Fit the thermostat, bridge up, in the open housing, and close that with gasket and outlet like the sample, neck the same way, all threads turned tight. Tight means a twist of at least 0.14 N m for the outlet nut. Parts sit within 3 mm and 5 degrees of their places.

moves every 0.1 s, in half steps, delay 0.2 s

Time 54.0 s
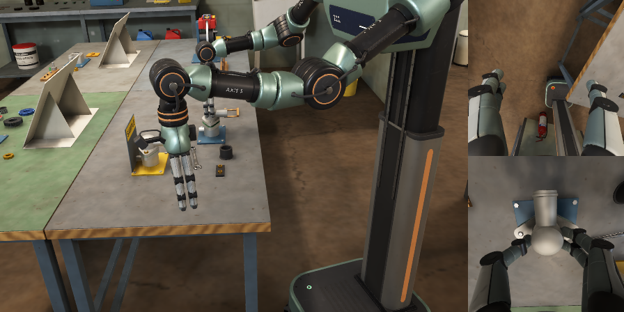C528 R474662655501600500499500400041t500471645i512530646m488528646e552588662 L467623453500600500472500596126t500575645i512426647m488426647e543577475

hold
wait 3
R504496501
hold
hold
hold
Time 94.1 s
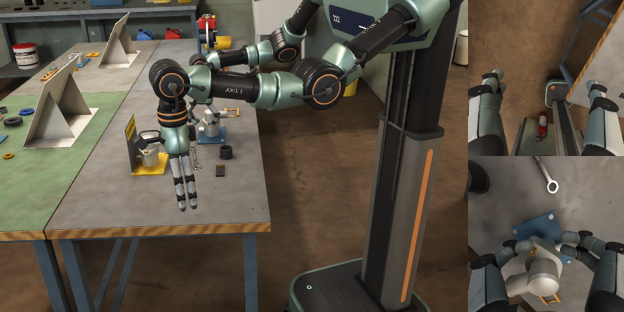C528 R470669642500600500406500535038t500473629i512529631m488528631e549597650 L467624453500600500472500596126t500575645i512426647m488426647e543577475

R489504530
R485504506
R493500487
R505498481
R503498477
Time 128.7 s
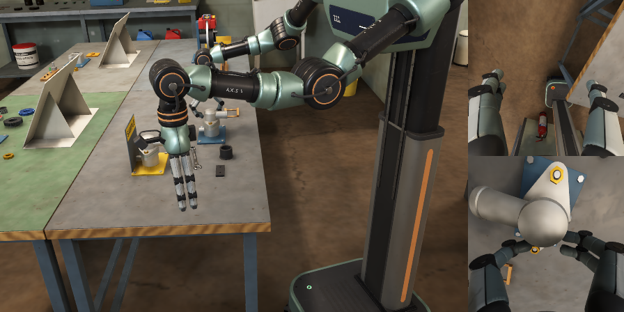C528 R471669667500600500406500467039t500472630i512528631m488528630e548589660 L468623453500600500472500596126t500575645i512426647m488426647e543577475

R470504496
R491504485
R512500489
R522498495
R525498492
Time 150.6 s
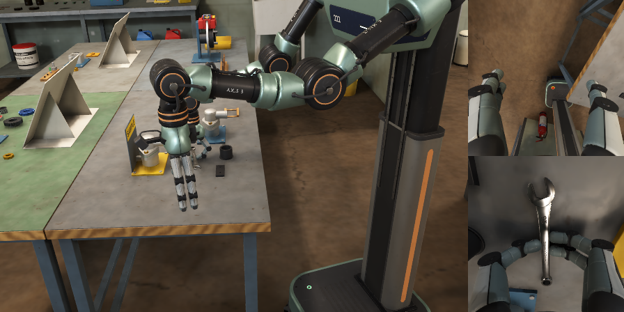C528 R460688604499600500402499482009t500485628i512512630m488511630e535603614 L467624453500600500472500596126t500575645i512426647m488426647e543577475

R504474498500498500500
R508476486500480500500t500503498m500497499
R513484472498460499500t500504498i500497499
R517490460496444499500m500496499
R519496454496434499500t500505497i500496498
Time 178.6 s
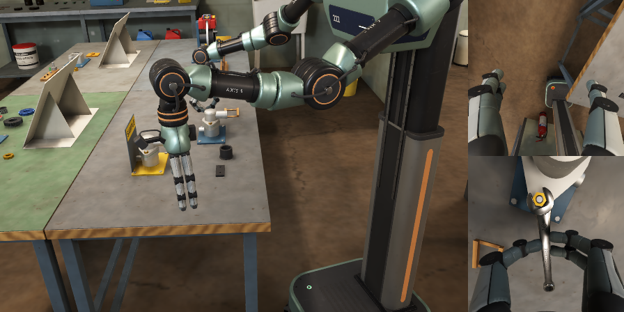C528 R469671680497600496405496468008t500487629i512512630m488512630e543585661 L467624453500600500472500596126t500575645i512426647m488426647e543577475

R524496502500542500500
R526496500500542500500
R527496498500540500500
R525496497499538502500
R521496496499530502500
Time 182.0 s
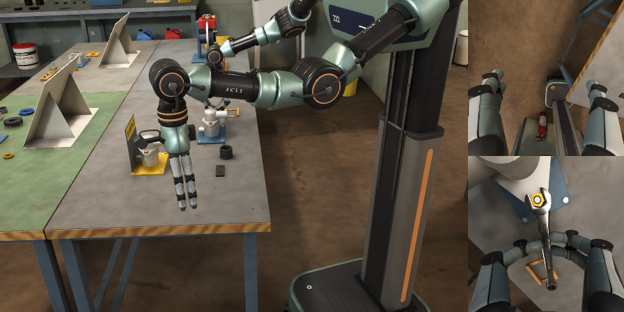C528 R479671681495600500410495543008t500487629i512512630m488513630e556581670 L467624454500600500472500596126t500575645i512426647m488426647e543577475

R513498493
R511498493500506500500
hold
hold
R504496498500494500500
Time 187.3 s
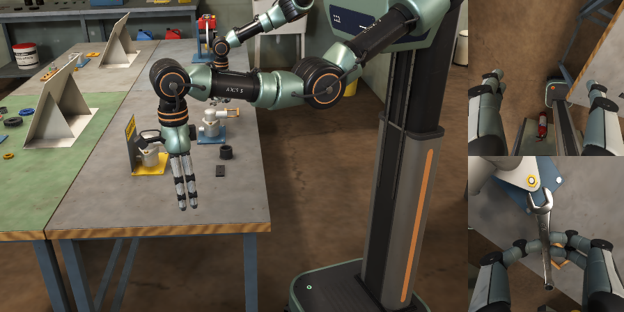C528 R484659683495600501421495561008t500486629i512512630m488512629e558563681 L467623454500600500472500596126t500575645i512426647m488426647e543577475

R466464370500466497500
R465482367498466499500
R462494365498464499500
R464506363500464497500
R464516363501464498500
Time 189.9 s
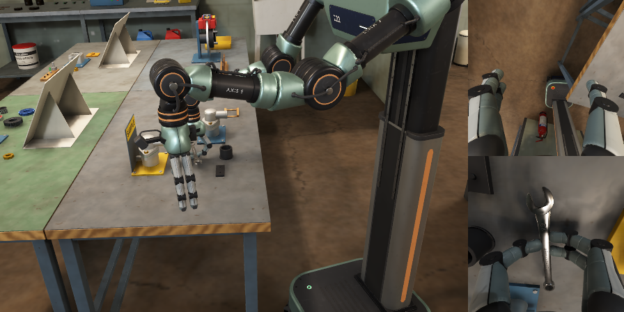C528 R461686602500600500402500483008t500486629i512512630m488512629e536603614 L467624453500600500472500596126t500575645i512426647m488426647e543577475

hold
R503500500
R503498500
hold
Rt500509495i500492496m500492496
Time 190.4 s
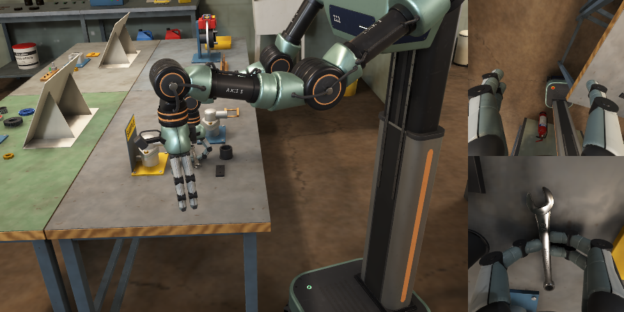C528 R461688602500600500402500483008t500486629i512512630m488512629e536603613 L467624453500600500472500596126t500575645i512426647m488426647e543577475

Rt500503499i500497499m500497499
Rt500499500i500501500m500501500
Rt500498500i500502500m500502500
Rt500497499i500503499m500503499
Rt500496499i500504499m500504499
Rt500489500i500512500m500512500
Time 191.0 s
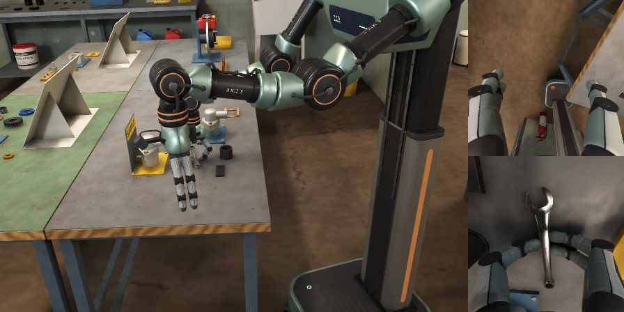C528 R461688602500600500402500483013t500484630i512514631m488514630e536603613 L467624453500600500472500596126t500575645i512426647m488426647e543577475

Rt500488502i500513501m500513501
hold
hold
Rt500497501
Rt500497501
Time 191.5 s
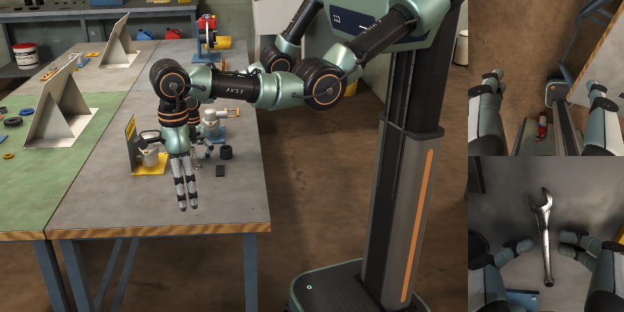C528 R461688602500600500402500483037t500472630i512526631m488527630e536603613 L467624453500600500472500596126t500575645i512426647m488426647e543577475

Rt500498500
Rt500499499
hold
Rt500500499
R503496500t500501500
R503488500
R503478500
R503462500
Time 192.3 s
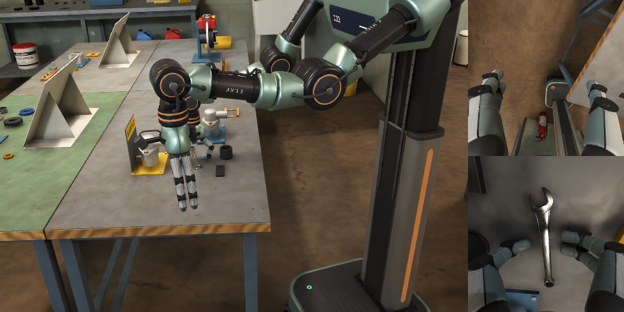C528 R461688602500600500402500483040t500470629i512528631m488528630e536603613 L467624453500600500472500596126t500575645i512426647m488426647e543577475

R503446500
R504422501
R510406500
R526400500
R544406499
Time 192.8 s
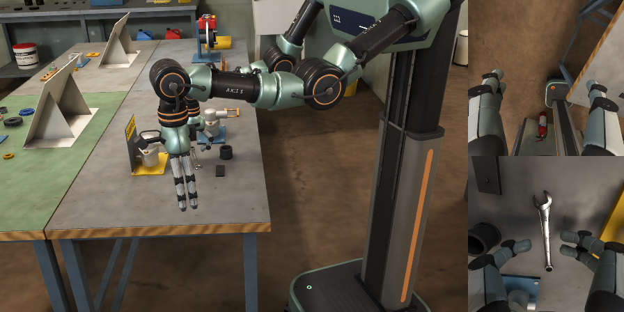C528 R461674602499600500402499483040t500471630i512528631m488528630e540605617 L467624453500600500472500596126t500575645i512426647m488426647e543577475

R556412501
R558418501
R550436502
R536456500
R518478499
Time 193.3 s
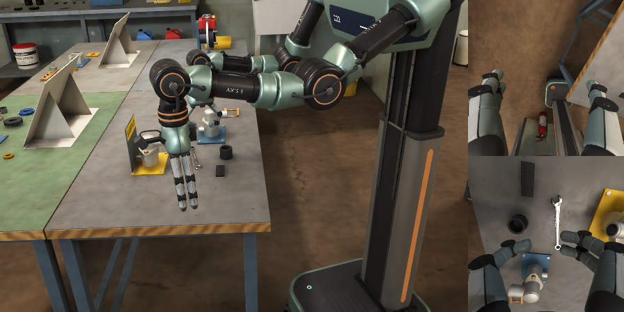C528 R473652602499600500402499483040t500471630i512528631m488528630e549607625 L468624453500600500472500596126t500575645i512426647m488426647e543577475

hold
R503498500
hold
hold
hold
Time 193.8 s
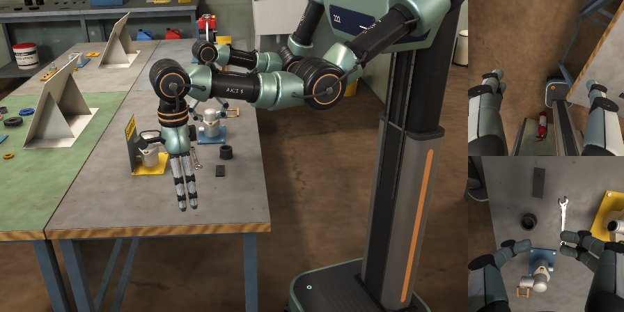C528 R476648602500600500402500483040t500471630i512528631m488528630e550607626 L467624453500600500472500596126t500575645i512426647m488426647e543577475

hold
hold
hold
hold
hold
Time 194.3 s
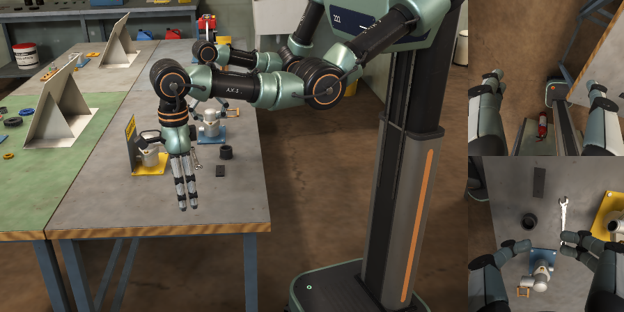C528 R476648602500600500402500483040t500471630i512528631m488528630e550607626 L467624453500600500472500596126t500575645i512426647m488426647e543577475

hold
hold
hold
hold
hold
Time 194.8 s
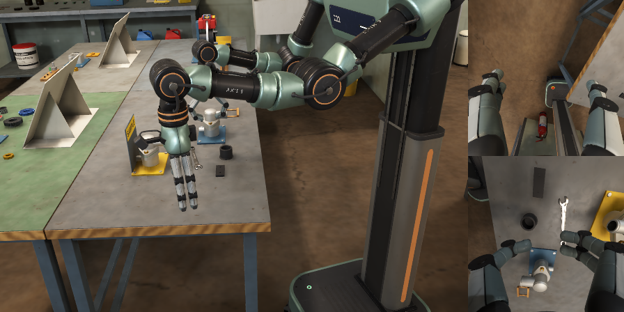C528 R476648602500600500402500483040t500471630i512528631m488528630e550607626 L467624453500600500472500596126t500575645i512426647m488426647e543577475

done
